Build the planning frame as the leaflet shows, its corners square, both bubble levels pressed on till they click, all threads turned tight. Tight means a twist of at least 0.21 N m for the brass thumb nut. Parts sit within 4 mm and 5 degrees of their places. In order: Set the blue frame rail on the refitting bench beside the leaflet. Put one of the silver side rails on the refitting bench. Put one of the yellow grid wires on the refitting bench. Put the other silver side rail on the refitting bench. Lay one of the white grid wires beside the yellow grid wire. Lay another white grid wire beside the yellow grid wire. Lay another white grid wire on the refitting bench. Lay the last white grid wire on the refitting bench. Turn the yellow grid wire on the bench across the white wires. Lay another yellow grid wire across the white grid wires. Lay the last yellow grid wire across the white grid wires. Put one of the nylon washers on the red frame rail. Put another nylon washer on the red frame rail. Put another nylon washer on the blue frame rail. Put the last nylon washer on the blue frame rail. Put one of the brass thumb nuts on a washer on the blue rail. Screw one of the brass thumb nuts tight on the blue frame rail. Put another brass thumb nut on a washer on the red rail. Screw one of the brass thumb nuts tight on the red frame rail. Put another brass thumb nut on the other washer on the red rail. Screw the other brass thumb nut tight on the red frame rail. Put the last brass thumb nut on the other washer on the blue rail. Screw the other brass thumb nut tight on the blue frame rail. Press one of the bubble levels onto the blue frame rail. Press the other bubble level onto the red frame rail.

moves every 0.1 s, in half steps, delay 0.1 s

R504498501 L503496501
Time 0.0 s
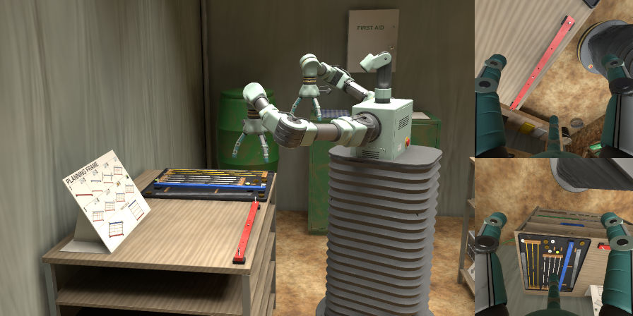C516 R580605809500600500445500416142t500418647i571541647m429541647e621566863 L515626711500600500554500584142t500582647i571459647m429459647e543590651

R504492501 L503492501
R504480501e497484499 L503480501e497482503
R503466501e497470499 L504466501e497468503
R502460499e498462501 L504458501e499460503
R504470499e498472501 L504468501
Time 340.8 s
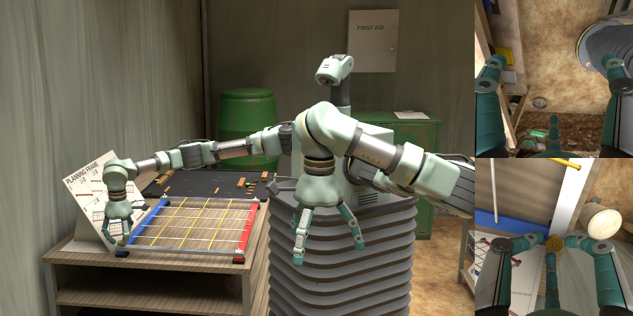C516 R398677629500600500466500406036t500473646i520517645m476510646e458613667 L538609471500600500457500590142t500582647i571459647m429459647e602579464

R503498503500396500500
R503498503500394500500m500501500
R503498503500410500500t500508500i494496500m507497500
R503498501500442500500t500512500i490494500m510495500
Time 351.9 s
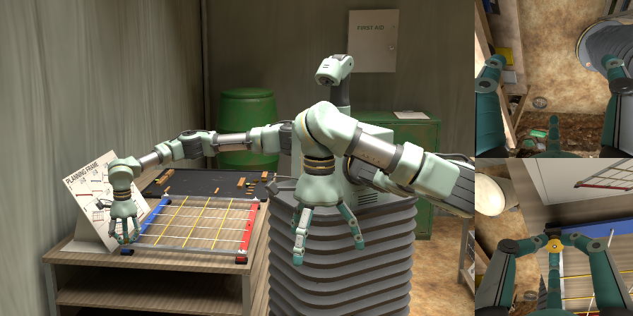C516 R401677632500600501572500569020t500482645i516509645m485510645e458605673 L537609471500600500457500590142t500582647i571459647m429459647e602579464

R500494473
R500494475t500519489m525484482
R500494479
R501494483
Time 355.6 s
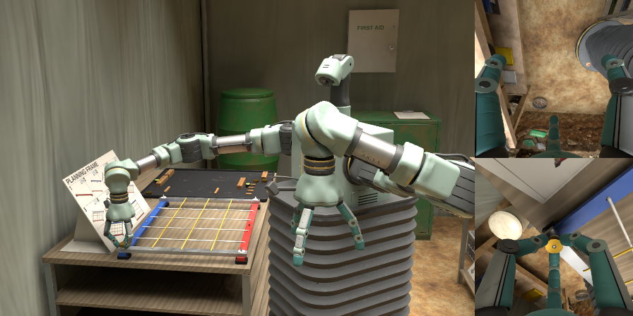C516 R400677626500600500598500521020t500482645i516509645m485510645e457606667 L537609471500600500457500590142t500582647i571459647m429459647e602579463

R504494501500592500500i467487476
R504494501500580500500
R504494501501552502500
hold
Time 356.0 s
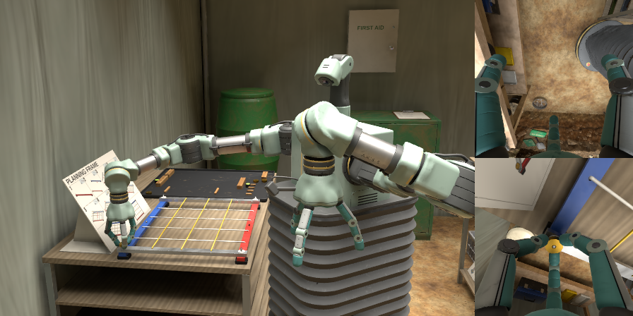C516 R400678626500600500598500478020t500482645i516508645m484510645e457607667 L537609471500600500457500590142t500582647i571459647m429459647e602579464

R503494501500508500500
hold
hold
hold
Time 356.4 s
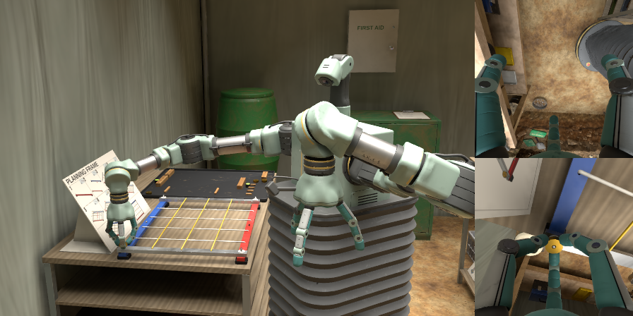C516 R400678626500600501595500468020t500482645i515508645m484510645e457608667 L537609471500600500457500590142t500582647i571459647m429459647e602579464

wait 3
R503492501i467488476
hold
hold
R503492501501532502500
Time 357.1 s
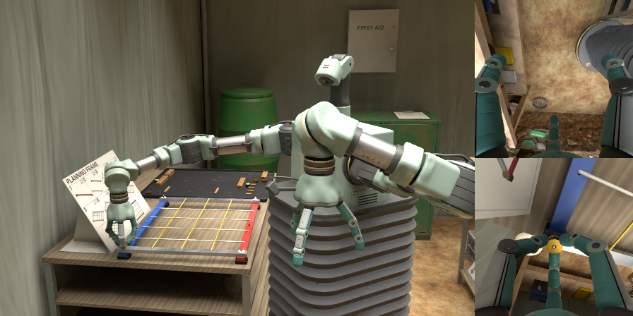C516 R400677626500600500595500468020t500483645i515509645m484510645e457608667 L537610471500600500457500590142t500582647i571459647m429459647e602579464

R504492501501562502500
R504492501501588502500
R504494501500590500500
R503494501500568500500
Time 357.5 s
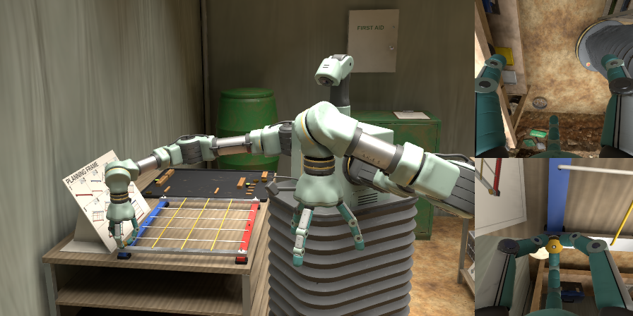C516 R401677626500600501580501440020t500482645i515509645m484510645e457608668 L537609471500600500457500590142t500582647i571459647m429459647e602579464

hold
hold
hold
hold
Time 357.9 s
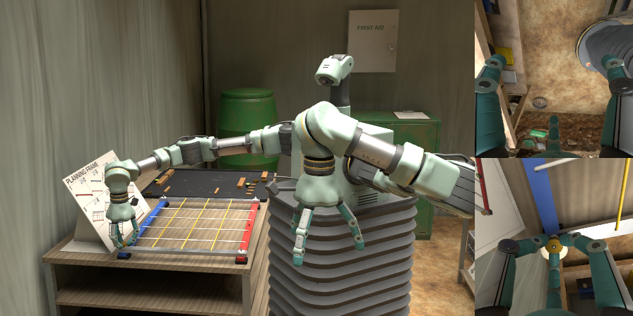C516 R400677626500600501564501423020t500483645i515509645m484510645e457609667 L537609471500600500457500590142t500582647i571459647m429459647e602579464

R503492501500530500500
R503492501498562501500
R503494501498588501500t500523487i466489476m530479475
R504494501500592500500
R503494501500568500500e500514487
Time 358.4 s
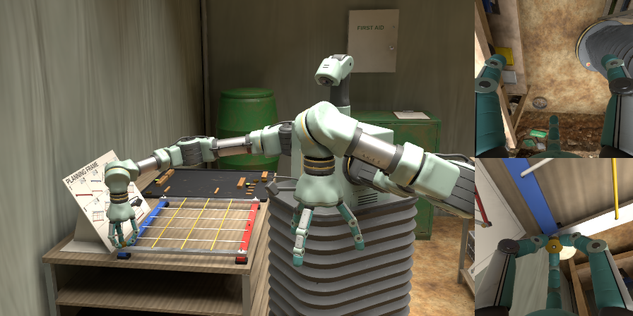C516 R400677626500600500543500410020t500482645i515509645m484510645e457610668 L537609471500600500457500590142t500582647i571459647m429459647e602579464

hold
hold
hold
R504492501
